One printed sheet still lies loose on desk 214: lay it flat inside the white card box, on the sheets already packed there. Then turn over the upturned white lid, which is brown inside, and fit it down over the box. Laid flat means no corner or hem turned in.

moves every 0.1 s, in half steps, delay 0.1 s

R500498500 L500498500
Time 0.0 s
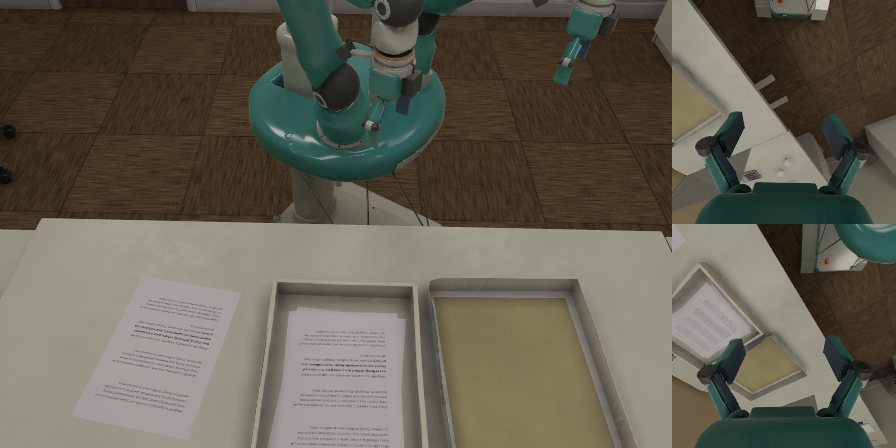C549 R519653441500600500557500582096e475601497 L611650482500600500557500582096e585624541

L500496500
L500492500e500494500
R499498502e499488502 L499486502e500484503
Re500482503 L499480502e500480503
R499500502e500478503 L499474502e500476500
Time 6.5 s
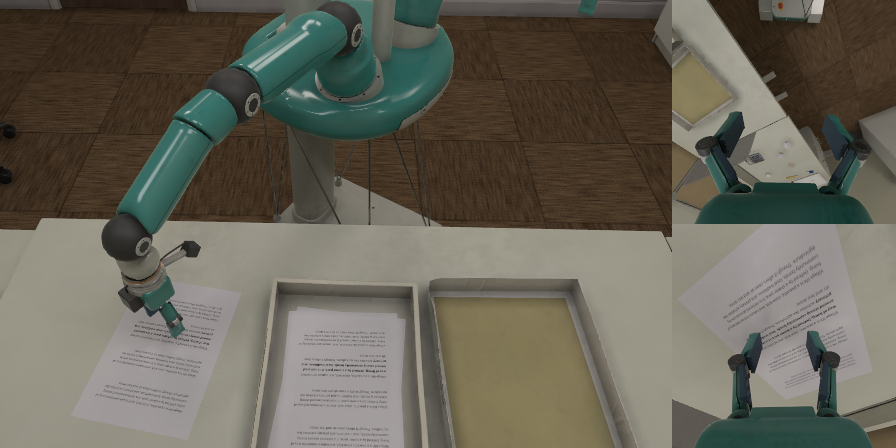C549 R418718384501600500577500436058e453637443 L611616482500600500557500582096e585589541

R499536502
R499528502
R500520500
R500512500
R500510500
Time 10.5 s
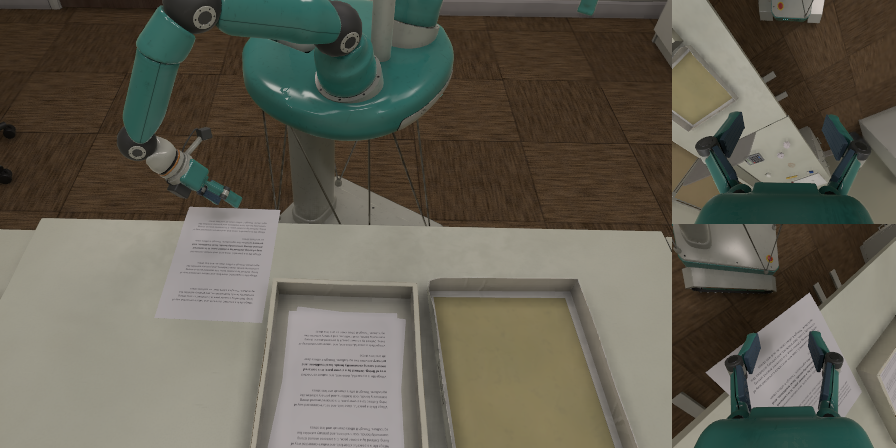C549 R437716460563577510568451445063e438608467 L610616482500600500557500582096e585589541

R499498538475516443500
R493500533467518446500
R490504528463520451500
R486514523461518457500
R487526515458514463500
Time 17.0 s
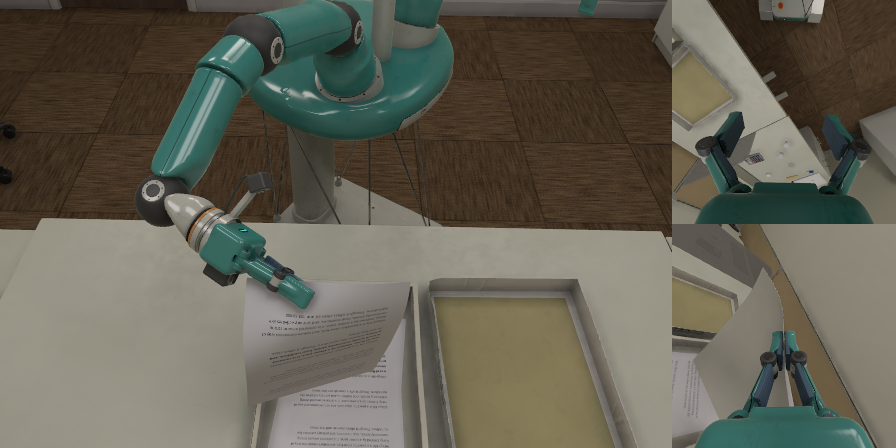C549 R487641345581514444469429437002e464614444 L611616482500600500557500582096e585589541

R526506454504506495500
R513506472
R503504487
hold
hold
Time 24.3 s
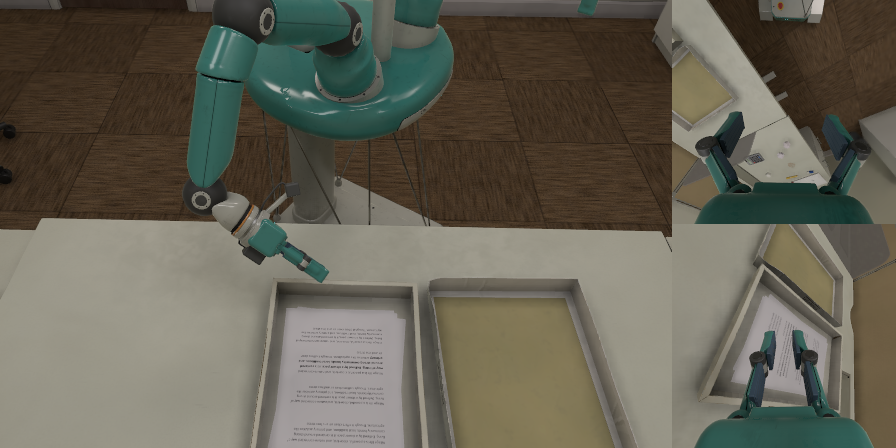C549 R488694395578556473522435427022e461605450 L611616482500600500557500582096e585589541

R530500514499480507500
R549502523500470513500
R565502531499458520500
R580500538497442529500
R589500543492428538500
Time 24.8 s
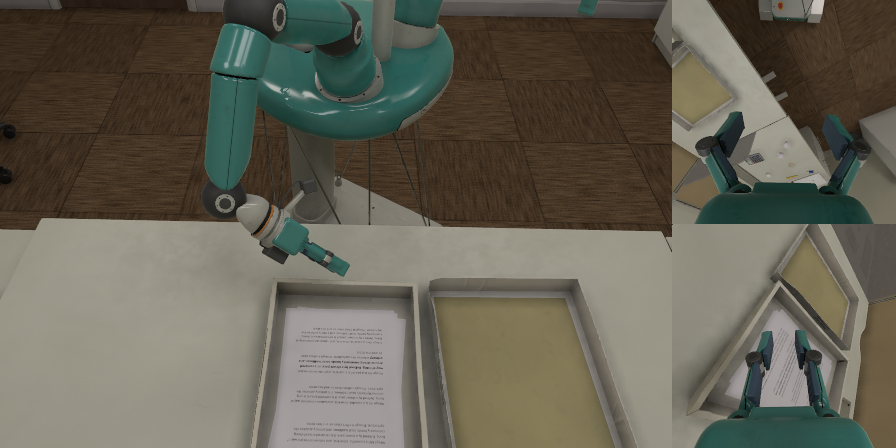C549 R496695398577562487539437433029e467602449 L610616482500600500557500582096e585589541

R581496537484422541500
R571492528477422543500
R562490513470422543500
R558490502467424540500
R560494490464424537500
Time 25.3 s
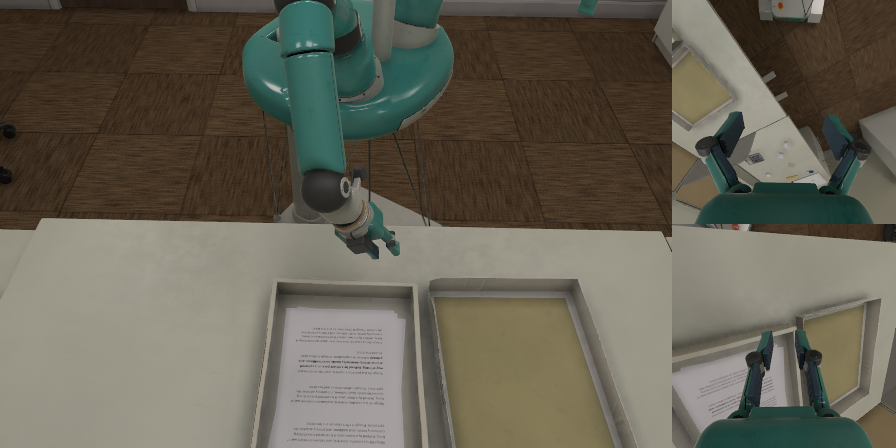C549 R518695407544587520590457487029e487595448 L611616482500600500557500582096e585589541

R567498483461424535500
R576506480460424532500
R586516481460422529500
R594526487461422525500
R602534496466424522500
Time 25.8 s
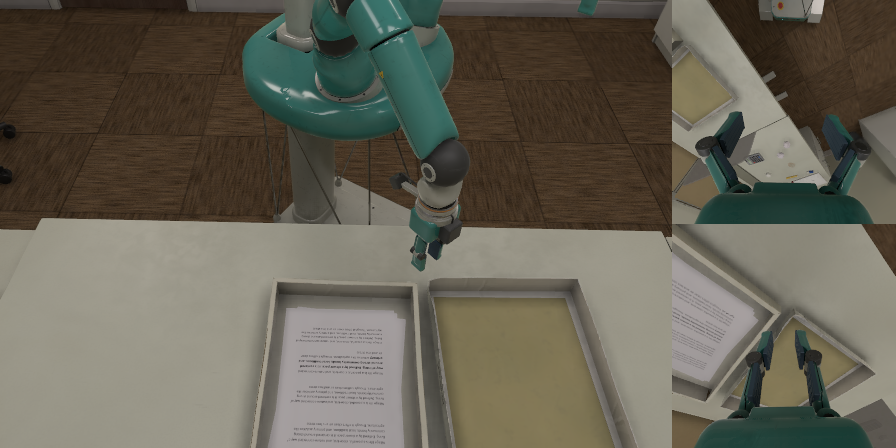C549 R538695403502600502579497562029e507593449 L611616482500600500557500582096e585589541

R606536507472430515500
R605532515475436511500
R591526519478444508500
R576518519483456504500
R554510516489468501500
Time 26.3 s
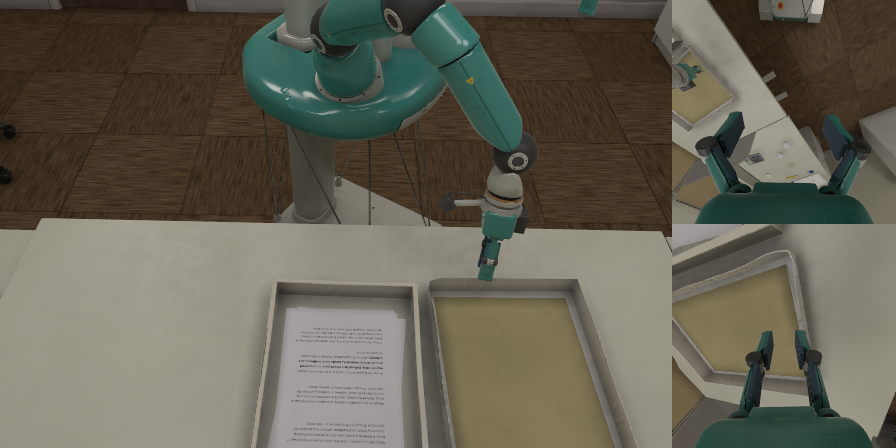C549 R569705404495595469517531593029e527600450 L611616482500600500557500582096e585589541

R534506513493480502500
R515502507497490500500
hold
hold
hold
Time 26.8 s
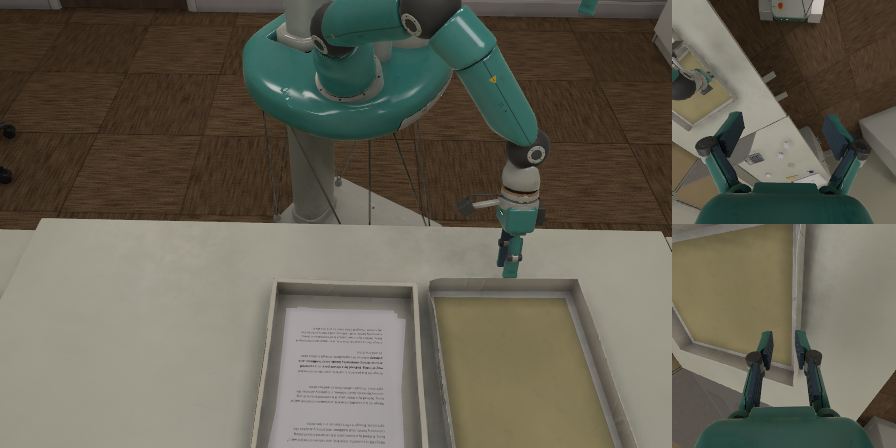C549 R578707407500593463500537593029e533602451 L611616482500600500557500582096e585589541

hold
R498510499
R500524497
R498534496
R499538494
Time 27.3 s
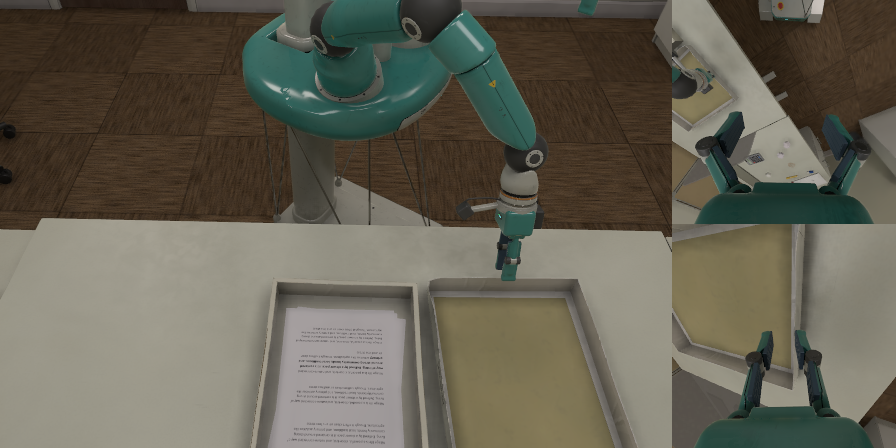C549 R578709406500593463501537593029e533604450 L611616482500600500557500582096e585589541

R500540497
R500538500
R499530502
R499522502
R500510500
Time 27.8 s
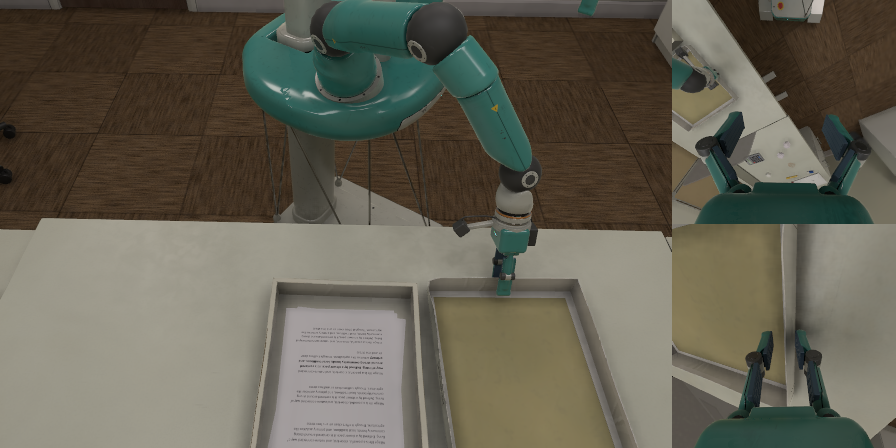C549 R578721406500593464501536593029e536611448 L611616482500600500557500582096e585589541

R499502502
hold
R499496502500500500480
hold
hold
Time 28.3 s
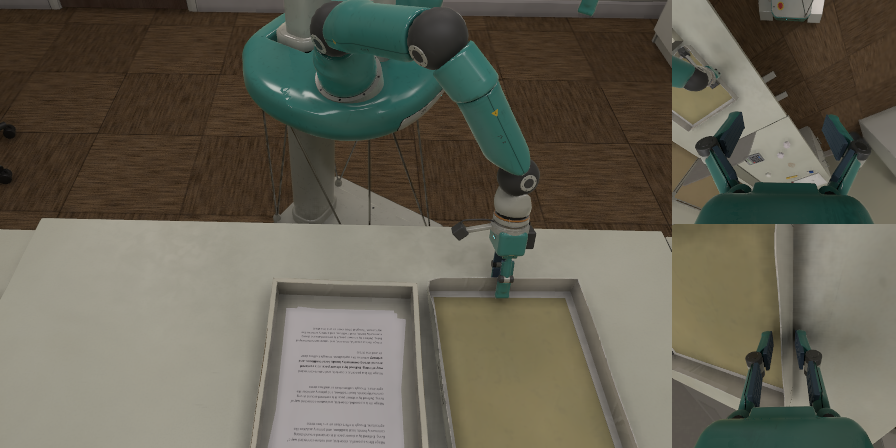C549 R578723406500593463501537593029e536613447 L611616482500600500557500582096e585589541

R500498500
hold
hold
hold
hold
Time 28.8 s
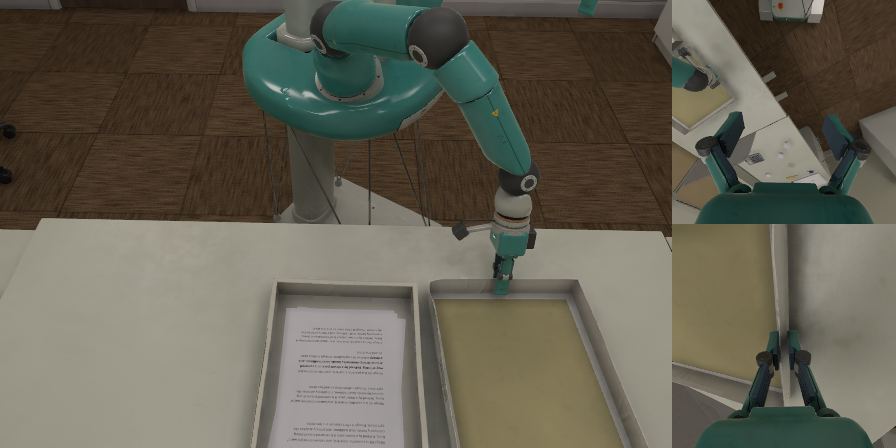C549 R578723406500593464501536593009e536613447 L611616482500600500557500582096e585589541

R498488499
R498476499
R500454500
R499434502
R497422500497502500500
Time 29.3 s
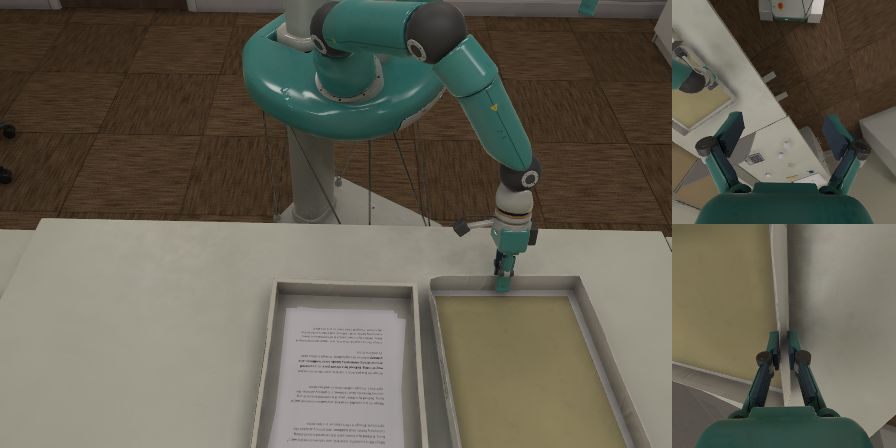C549 R578718406500593464501536593009e535609448 L611616482500600500557500582096e585589541

R494422498497506500500
R479438488500518500500
R462460476500530500500
R453482472497538500500
R451494472497540500500
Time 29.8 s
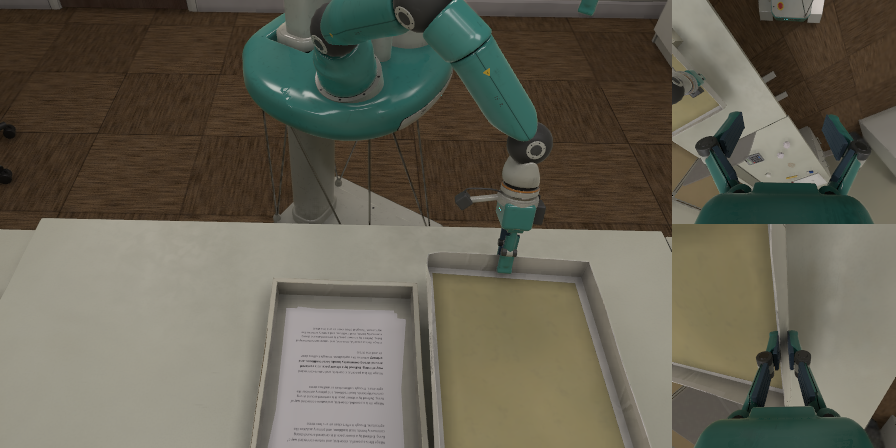C549 R573701403495593464513536592009e529599452 L611616482500600500557500582096e585589541

R451498472500542500500
R449498471500542500500
R449498471497540500500
R451496472497540500500
R452496473499540502500
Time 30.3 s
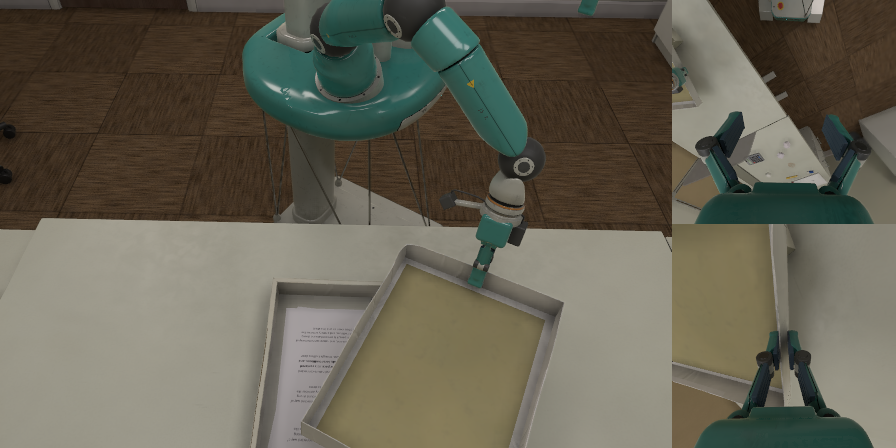C549 R559701395482593469548536580009e526602448 L611616482500600500557500582096e585589541

R451498472499540502500
R451498472499540502500
R451498472499540502500
R451496472499540502500
R452498473499540502500
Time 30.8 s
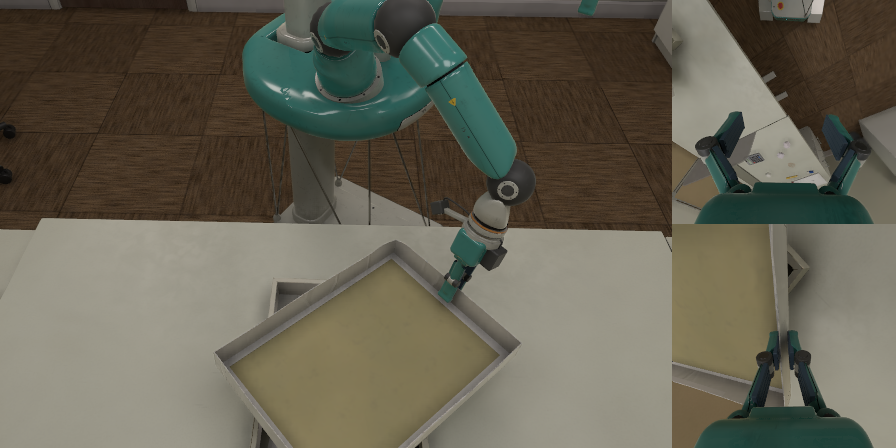C549 R546701387471593478575536556009e522606444 L611616482500600500557500582096e585589541

R455502476497536500500
R461506478498532499500
R472512484500522497500
R482520490501512496500
R490526497501506496500
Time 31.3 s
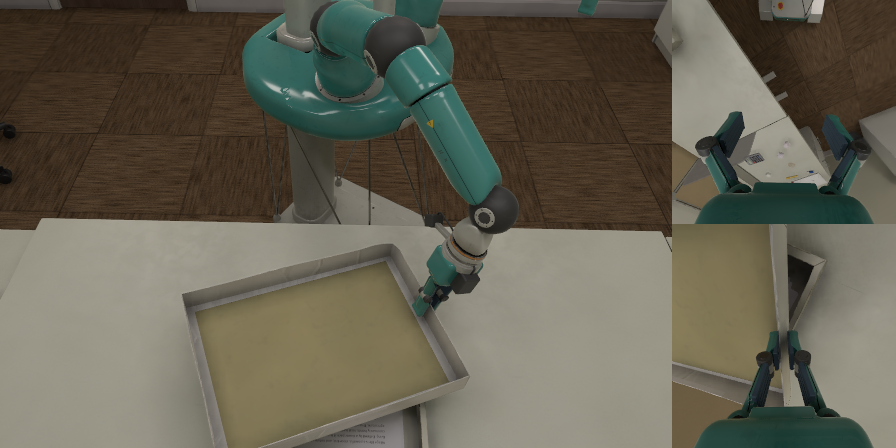C549 R536703381467594488588535531009e519613440 L611616482500600500557500582096e585589541

R497528500501502496500
R500522500501500496500
R500518500501500496500
hold
R499500502
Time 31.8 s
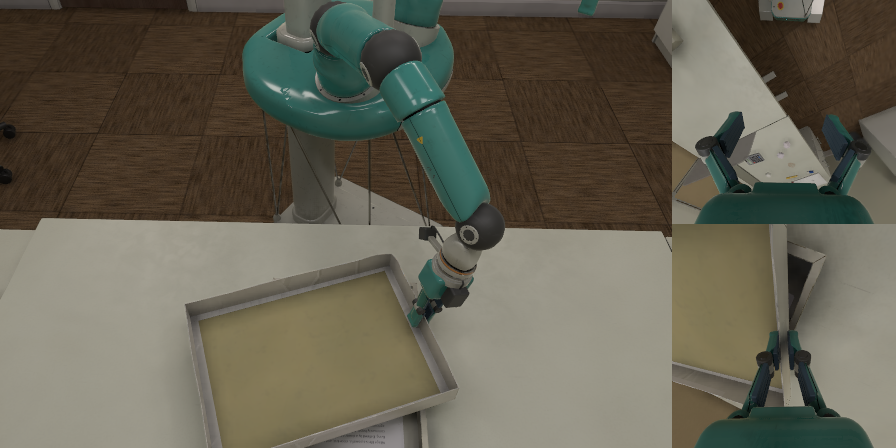C549 R534710380472596491591530528009e518617438 L611616482500600500557500582096e585589541

hold
hold
R497498500501500498517
hold
hold
R500498500499500502500
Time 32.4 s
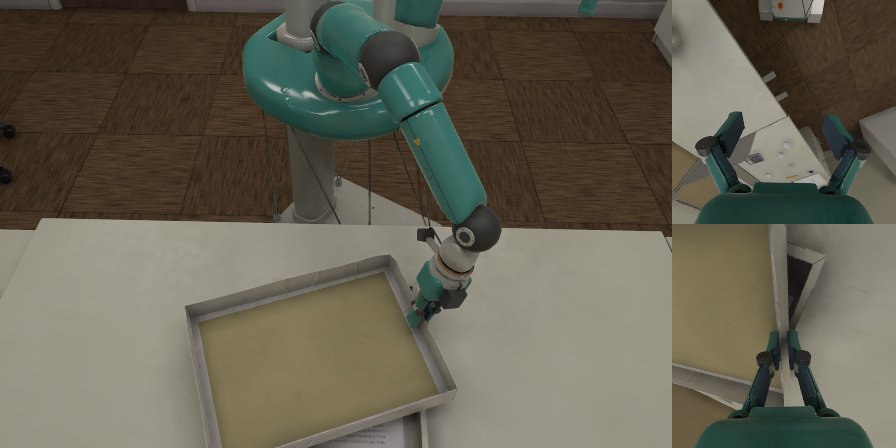C549 R534711380473596492592528528010e517617437 L611616482500600500557500582096e585589541

hold
hold
R500490500
R502478501
R502456501
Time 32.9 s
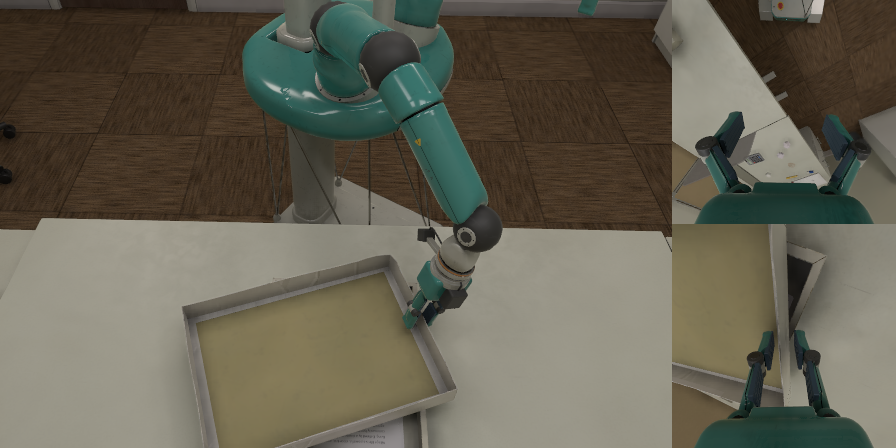C549 R534711380473596492592529528026e517617437 L611616482500600500557500582096e585589541

R499430504501500498500
R477430512511508493540
R435456524526518488540
R404480534536524478540
R391490540539530465540
